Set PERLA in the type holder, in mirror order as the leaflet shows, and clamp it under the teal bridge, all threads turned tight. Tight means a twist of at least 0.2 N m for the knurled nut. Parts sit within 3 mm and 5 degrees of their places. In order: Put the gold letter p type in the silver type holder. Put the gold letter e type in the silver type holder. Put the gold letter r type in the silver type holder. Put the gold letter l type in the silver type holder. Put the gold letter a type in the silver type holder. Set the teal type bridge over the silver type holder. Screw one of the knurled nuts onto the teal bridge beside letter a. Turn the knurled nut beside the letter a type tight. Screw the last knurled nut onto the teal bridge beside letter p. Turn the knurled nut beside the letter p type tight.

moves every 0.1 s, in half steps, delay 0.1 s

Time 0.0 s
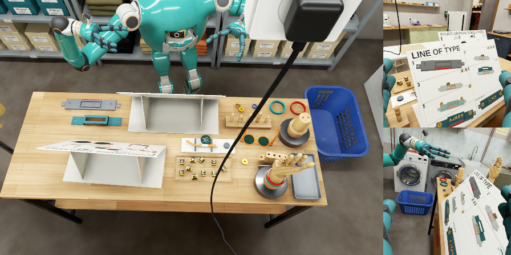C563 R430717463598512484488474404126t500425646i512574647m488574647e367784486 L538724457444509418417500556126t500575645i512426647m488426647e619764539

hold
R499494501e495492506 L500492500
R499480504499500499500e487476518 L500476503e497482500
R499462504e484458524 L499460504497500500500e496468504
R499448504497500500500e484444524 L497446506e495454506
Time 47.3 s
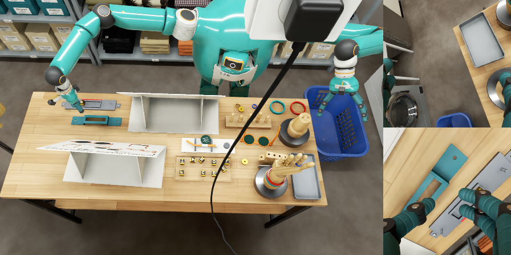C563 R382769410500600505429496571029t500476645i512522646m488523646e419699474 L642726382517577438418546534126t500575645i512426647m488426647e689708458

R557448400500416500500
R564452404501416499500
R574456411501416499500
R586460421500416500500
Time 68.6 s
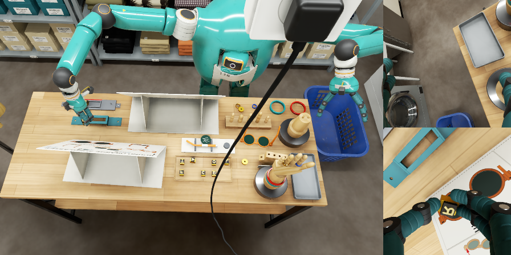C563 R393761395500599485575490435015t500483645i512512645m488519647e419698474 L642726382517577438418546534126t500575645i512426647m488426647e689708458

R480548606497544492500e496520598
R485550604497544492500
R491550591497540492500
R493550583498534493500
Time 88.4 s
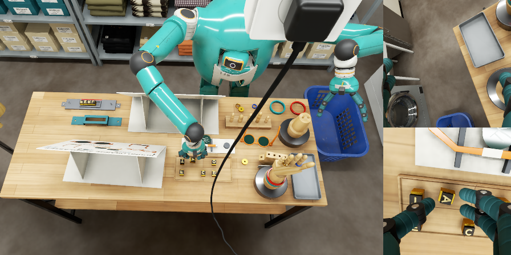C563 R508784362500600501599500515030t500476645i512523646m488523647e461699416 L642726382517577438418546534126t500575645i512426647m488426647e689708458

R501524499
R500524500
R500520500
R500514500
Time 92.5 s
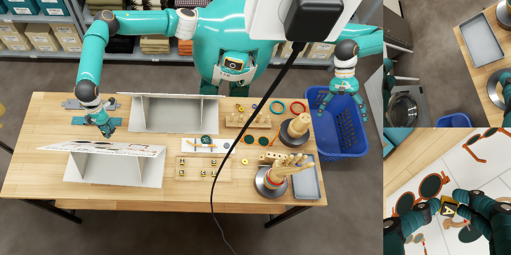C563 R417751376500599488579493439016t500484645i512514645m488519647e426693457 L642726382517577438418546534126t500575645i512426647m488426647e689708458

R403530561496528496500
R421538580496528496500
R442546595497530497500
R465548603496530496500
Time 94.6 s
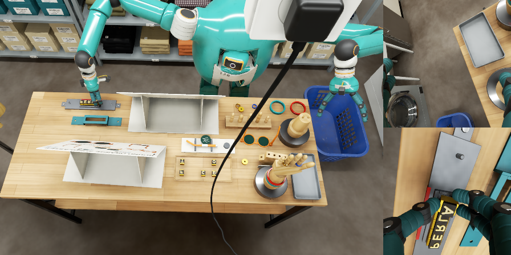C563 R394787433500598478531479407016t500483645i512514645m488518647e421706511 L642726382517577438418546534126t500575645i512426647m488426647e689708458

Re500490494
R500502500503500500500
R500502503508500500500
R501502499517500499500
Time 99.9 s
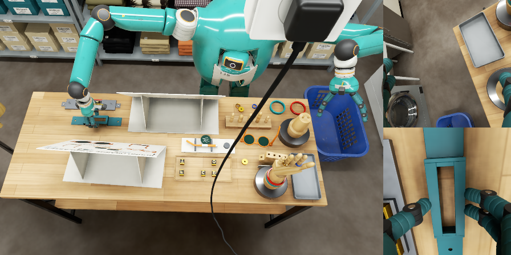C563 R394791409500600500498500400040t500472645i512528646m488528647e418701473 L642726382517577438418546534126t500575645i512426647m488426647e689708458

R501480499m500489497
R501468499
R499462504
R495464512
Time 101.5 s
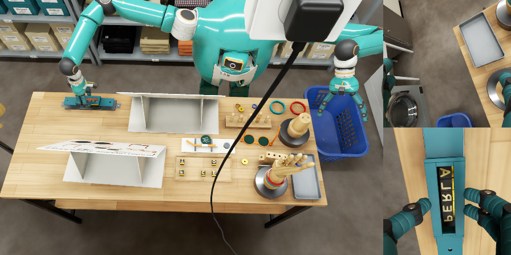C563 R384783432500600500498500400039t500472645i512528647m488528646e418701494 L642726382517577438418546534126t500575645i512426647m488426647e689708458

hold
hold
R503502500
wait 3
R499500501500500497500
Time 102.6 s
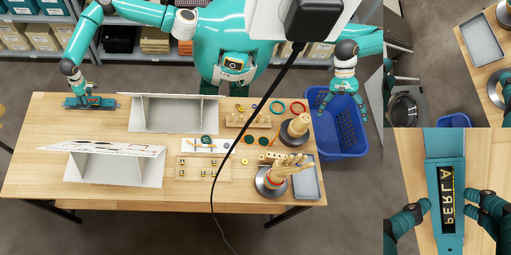C563 R384784432501600500498500400039t500472645i512528647m488528646e418701494 L642726382517577438418546534126t500575645i512426647m488426647e689708458

R500506500
R500508500
R500510500
R500510500
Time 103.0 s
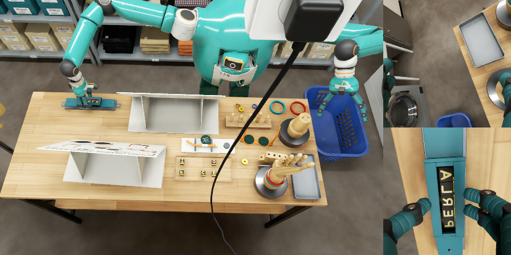C563 R384786432501600500498500400039t500472645i512528647m488528646e418701493 L642726382517577438418546534126t500575645i512426647m488426647e689708458

R500510500
R500508500
R500508500
R500506500
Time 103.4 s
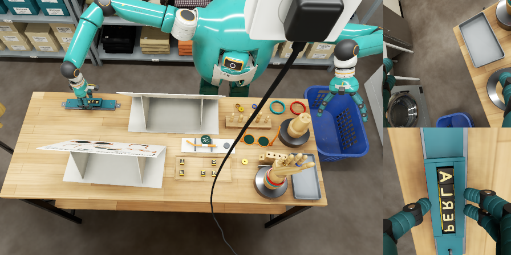C563 R384788432501600500498500400039t500472645i512528647m488528646e418701492 L642726382517577438418546534126t500575645i512426647m488426647e689708458

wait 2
Rt500507498i500495499m500495499
Rt500499500i500499500m500499500
Rt500498500i500501500m500501500
R500498500t500497500i500503500m500503500
R500486500t500497500i500504500m500504500
R500472497t500497500i500504500m500504500
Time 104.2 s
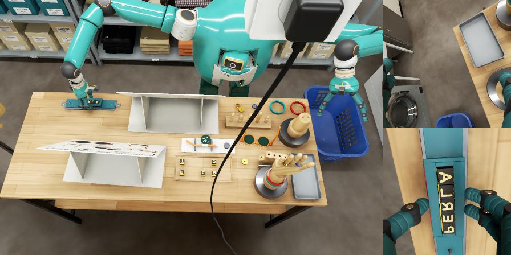C563 R384789432501600500498500400044t500469645i512529647m488529647e418701492 L642726382517577438418546534126t500575645i512426647m488426647e689708458

R503454484500496497500
R504442466500490497500t500498500
R508438434500478500500
R512440409500466500500
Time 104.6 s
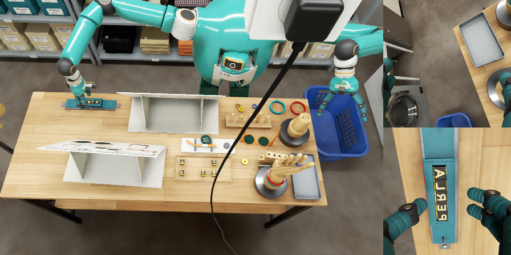C563 R385779428503600500502500400050t500466645i512533647m488533647e418701492 L642726382517577438418546534126t500575645i512426647m488426647e689708458

R520440394500454500500
R524442390500446500500
R531446391499444501500
R542448393499444501500e529486405
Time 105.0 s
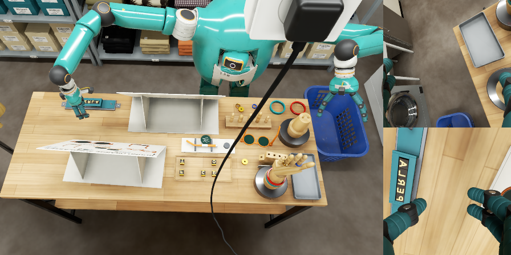C563 R389766406503600501534500406051t500465645i512533647m488533647e419699473 L642726382517577438418546534126t500575645i512426647m488426647e689708458

R557450400499444501500e533482412
R571452408499444501500e534480426
R589462424500444500500
R604472440500444500500
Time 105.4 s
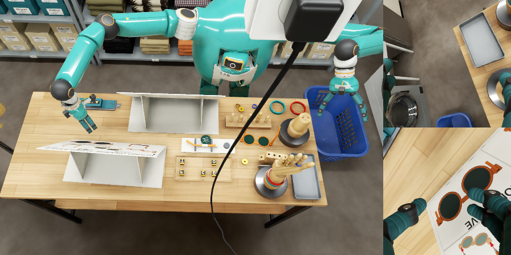C563 R401755384502600501571499429051t500465645i512533647m488533647e426695454 L642726382517577438418546534126t500575645i512426647m488426647e689708458

R614480457499444499500
R620484471499446499500
R625490480499444499500e515480486
R624496487499444499500
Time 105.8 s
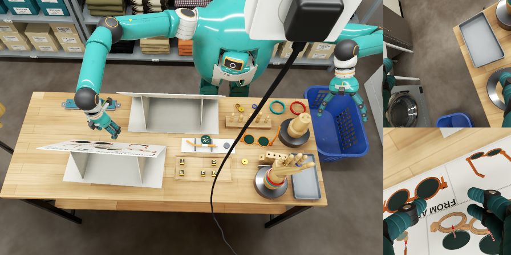C563 R427750374502600501594499465051t500465645i512533647m488533647e430692448 L642726382517577438418546534126t500575645i512426647m488426647e689708458

R627500493499444499500
R626500494499446499500
R627504496500444500500e527488470
R626506497500444500500e532488464
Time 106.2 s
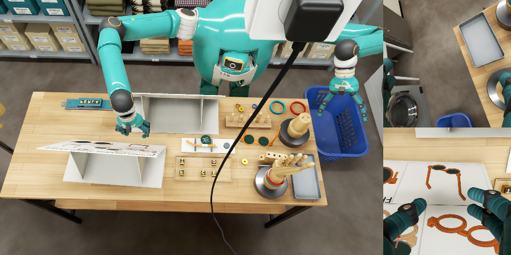C563 R454749372501600501600499507051t500465645i512533647m488533647e434689444 L642726382517577438418546534126t500575645i512426647m488426647e689708458

R627506496499444499500e537490458
R626510494500444497500e545492452
R624508493499444499500
R624510490499446499500
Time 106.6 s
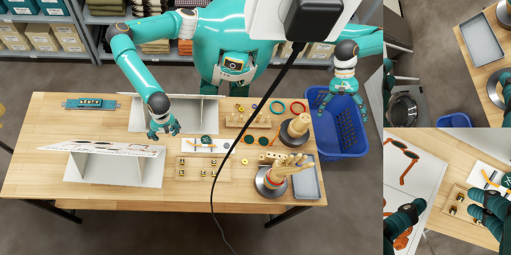C563 R483751371501600501587499549051t500465645i512533647m488533647e443687434 L642726382517577438418546534126t500575645i512426647m488426647e689708458

R624518490500446500500
R625522489499448499500e573506445
R622526486499456499500e578508449
R621530485499468499500e586514448
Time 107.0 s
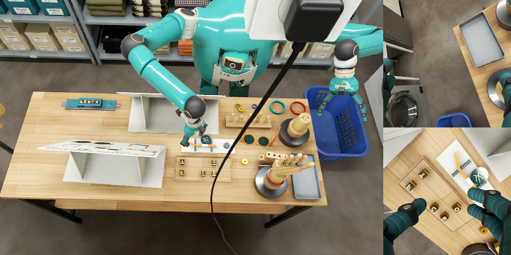C563 R511755370500600500560500580051t500465645i512533647m488533647e458688422 L642726382517577438418546534126t500575645i512426647m488426647e689708458

R617542484500482500500e591524452
R615544482e594528458
R612552480499498499500e599534465
R605558479e597542469
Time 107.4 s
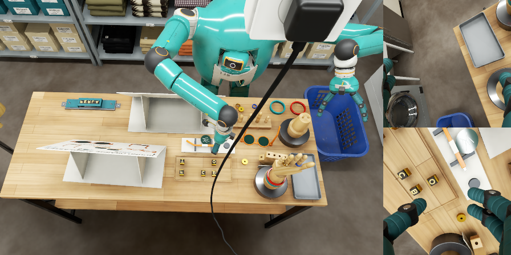C563 R537763366500600500546500589051t500465645i512533647m488533647e478692412 L642725382517577438418546534126t500575645i512426647m488426647e689708458

R594552479e591542479
R581556484e583546485
R561544485
R543544490
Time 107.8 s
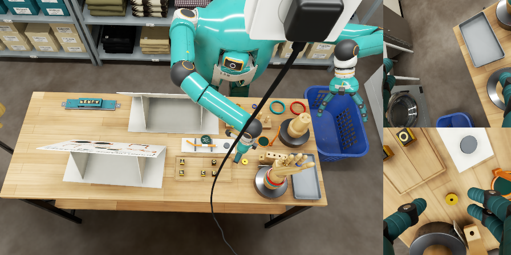C563 R558775362500600500546499589051t500465645i512533647m488533647e499702407 L642726382517577438418546534126t500575645i512426647m488426647e689708458

R524534494
R511524497
R503514500
hold
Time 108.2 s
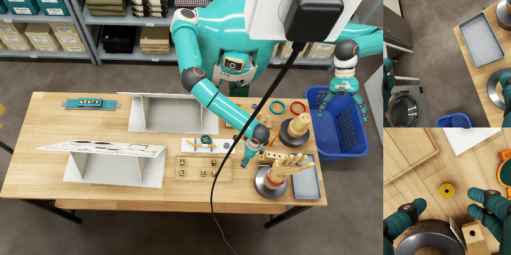C563 R565783361500600500546500589051t500465645i512533647m488533647e507709406 L642726382517577438418546534126t500575645i512426647m488426647e689708458

hold
hold
Re506490503
Re512478505
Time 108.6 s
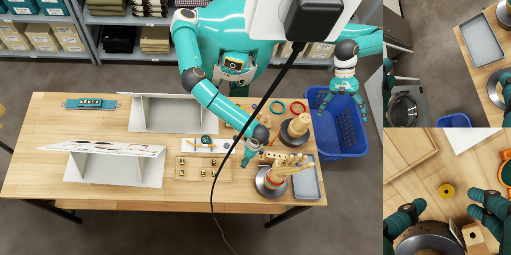C563 R565783361501600500546500589051t500465645i512533647m488533647e507709406 L642726382517577438418546534126t500575645i512426647m488426647e689708458

Re516472506
R500502500e517472508
Re519472509
Re517478508
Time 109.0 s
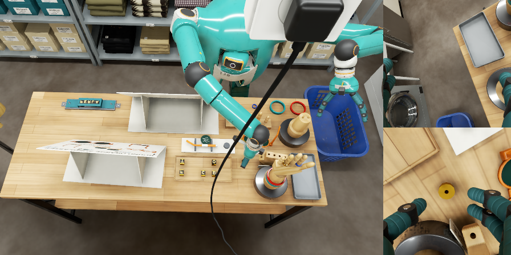C563 R565783361501600500546500589051t500465645i512533647m488533647e510703408 L642726382517577438418546534126t500575645i512426647m488426647e689708458

hold
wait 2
R500500500t500505500i500495500m500495500
R500504500
R497510500t500505500i500495500m500495500
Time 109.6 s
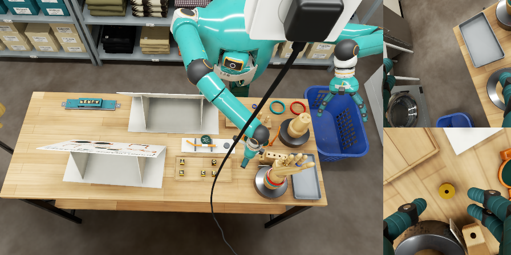C563 R565783361501600500546500589049t500466645i512532647m488532647e512701409 L642726382517577438418546534126t500575645i512426647m488426647e689708458

R497512500t500501500i500499500m500499500
R499512499500502500500t500505499i500496499m500496499
R499512499t500501500i500499500m500499500
R499512501t500505499i500496499m500496499
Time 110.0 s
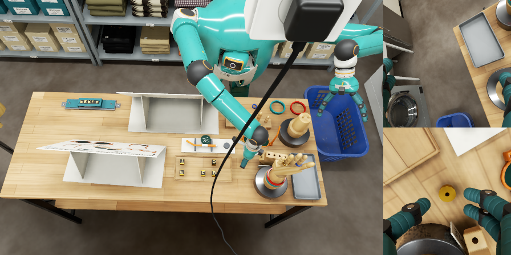C563 R564786361501600500546500589040t500471645i512528647m488528646e512702408 L642726382517577438418546534126t500575645i512426647m488426647e689708458

R499510501t500500501i500499500m500499500
R500510500t500503500i500497500m500498500
R500512500t500499501i500500501m500500501
R500512500t500499500
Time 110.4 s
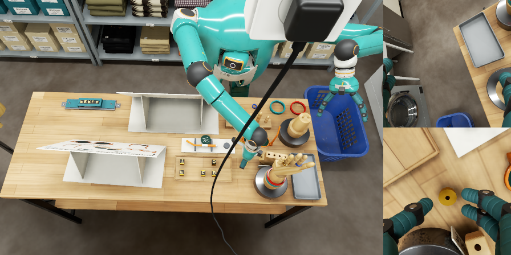C563 R564788361501600500547500588035t500474645i512525646m488525646e511703408 L642726382517577438418546534126t500575645i512426647m488426647e689708458

R500510500i500501500
R500510500
R500512500
R500512500
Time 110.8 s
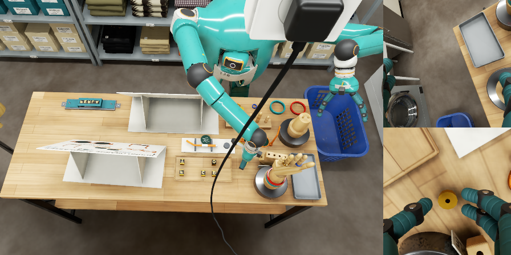C563 R564790361501600500547500589036t500473646i512526647m488526647e512705408 L642726382517577438418546534126t500575645i512426647m488426647e689708458

R501510499
R501508499e509502502
R500506500e507500501
Re503500500
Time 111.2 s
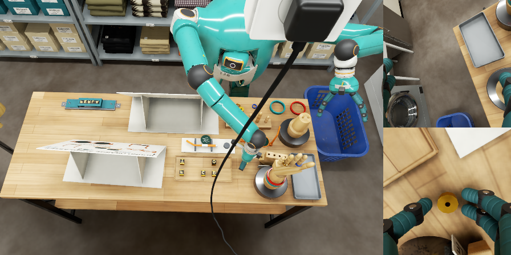C563 R564793361501600500547500588036t500473645i512526646m488526647e512706408 L642726382517577438418546534126t500575645i512426647m488426647e689708458

R499504501
hold
hold
Rm500501500
R500502500
R500504500
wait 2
R500502500t500505500i500495500m500495500
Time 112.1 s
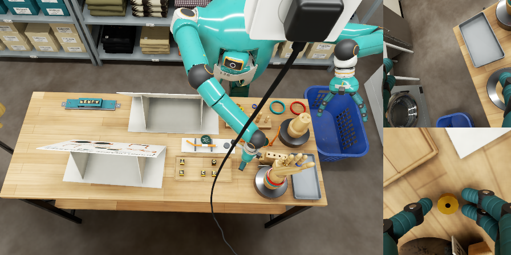C563 R564793361501600500547500588036t500473645i512526646m488526647e513706408 L642726382517577438418546534126t500575645i512426647m488426647e689708458

R500500500i500496500m500496500
Rt500504499i500497499m500497499
Rt500507498i500495499m500494499
hold
R500498500
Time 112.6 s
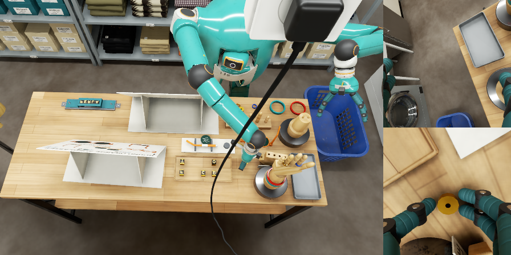C563 R564793361501600500547500589026t500478645i512521646m488522646e513706408 L642726382517577438418546534126t500575645i512426647m488426647e689708458

Rt500503499i500497499m500496499
R500494500t500503500
R500484500i500498500
R500470500m500496499
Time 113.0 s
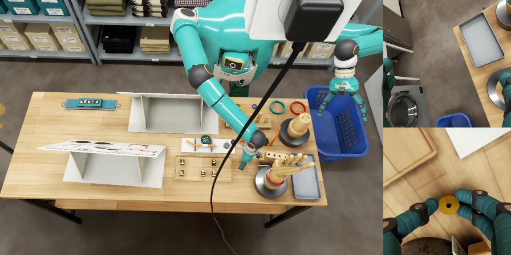C563 R564793361501600500547500589021t500481644i512518645m488519646e512706408 L642726382517577438418546534126t500575645i512426647m488426647e689708458

R492452500t500504499i500498500m500495499
R480436504e473450506
R452428511t500505499i500498500e448434510
R425430518500502500500m500495499e423432514
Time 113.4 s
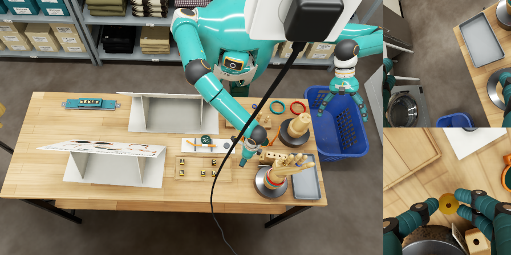C563 R562782361501600500547500589020t500481645i512517645m488519646e509699409 L642726382517577438418546534126t500575645i512426647m488426647e689708458

R408430519i500497500e412432523
R401440521i500497499m500494498e411444528
R396446520503502500500t500505498m500493498e408454531
R395450519e410462535
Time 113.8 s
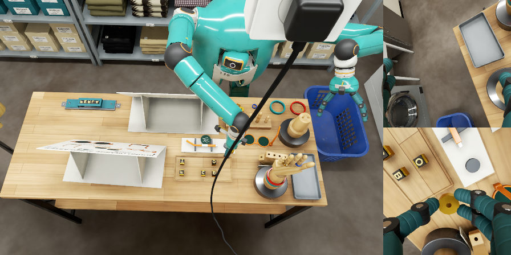C563 R543768365501600499547501588020t500482645i512517646m488519646e490684413 L642726382517577438418546534126t500575645i512426647m488426647e689708458

R391456517e410470540
R389458516e415476544
R388466515501502501500e420486544
R385476512e423492547
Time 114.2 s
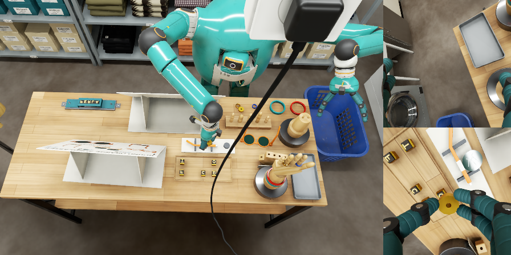C563 R519757369501600499548500588019t500482645i512516646m488519646e470677422 L642725382517577438418546534126t500575645i512426647m488426647e689708458

R384480509
R384482509500502500500
R383488508e436508548
R381490507501502501500e446508546
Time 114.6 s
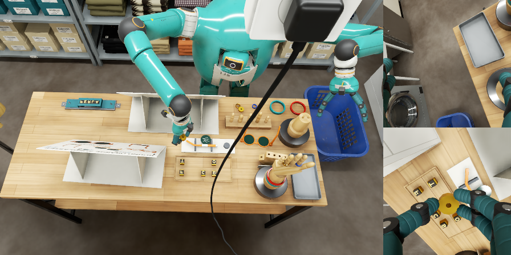C563 R493753371501600500550500587019t500482645i512516646m488519646e452677432 L642726382517577438418546534126t500575645i512426647m488426647e689708458

R383490505e451512542
R383492505
R381494504499502501500
R378496504
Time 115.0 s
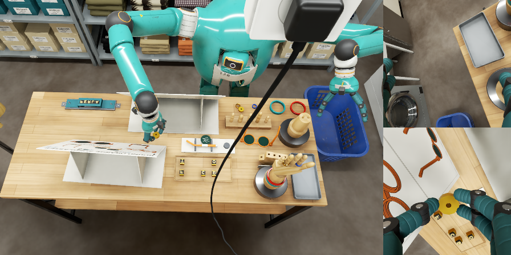C563 R467750372501600500550499586019t500482645i512516646m488519646e441680442 L642726382517577438418546534126t500575645i512426647m488426647e689708458

R381496504
R383498505501502501500
R383502508
R383504514
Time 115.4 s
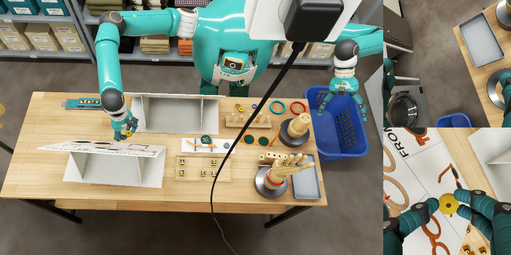C563 R440750373501600500552499586019t500482645i512516646m488519646e434686447 L642726382517577438418546534126t500575645i512426647m488426647e689708458

R385508521499502501500
R387514530
R395524546
R408530560499502501500
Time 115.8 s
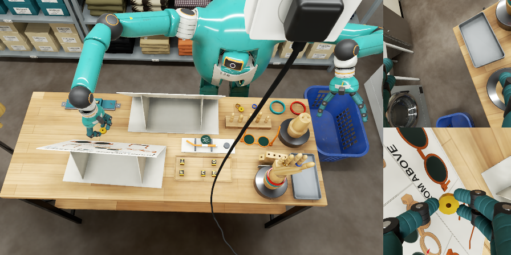C563 R414752377501600500553499585019t500482645i512516646m488519646e429691451 L642726382517577438418546534126t500575645i512426647m488426647e689708458

R434540580
R460548596501502501500
R490550601501502501500
R513552603500502500500
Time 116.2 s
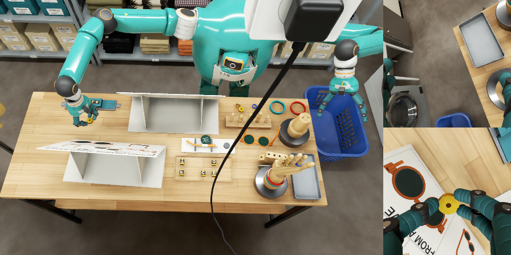C563 R399760394500600500554500584019t500482645i512516646m488519646e422696465 L642726382517577438418546534126t500575645i512426647m488426647e689708458

R528552603
R535552599500502500500
R537550587e498530592
R535546575e503528575
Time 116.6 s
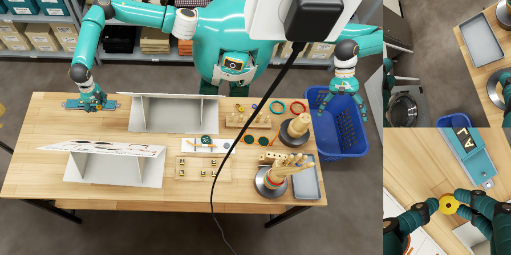C563 R403772417500600500555501584019t500482645i512516646m488519646e418701489 L642726382517577438418546534126t500575645i512426647m488426647e689708458

R529544558e506520553
R519542541501502499500
R510534522
R503524508
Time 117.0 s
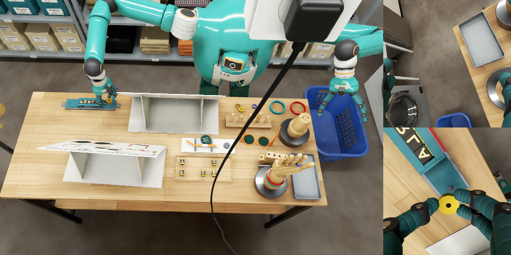C563 R409782430500600500555500583019t500482645i512516646m488519646e418706502 L642726382517577438418546534126t500575645i512426647m488426647e689708458

R500514503
hold
hold
hold
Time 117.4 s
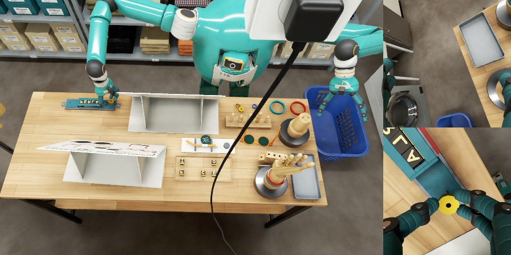C563 R409786431500600500556500583019t500482645i512516646m488519646e419705503 L642726382517577438418546534126t500575645i512426647m488426647e689708458

R499500499
R496502499
R494502500
R497502500
R497502500
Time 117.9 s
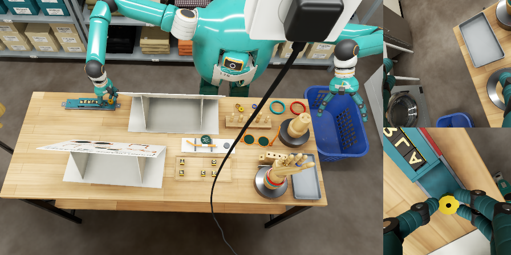C563 R409786431500600500556500583019t500482645i512516646m488519646e418705502 L642726382517577438418546534126t500575645i512426647m488426647e689708458

R497504500
R500504500
R500504500
R500506500
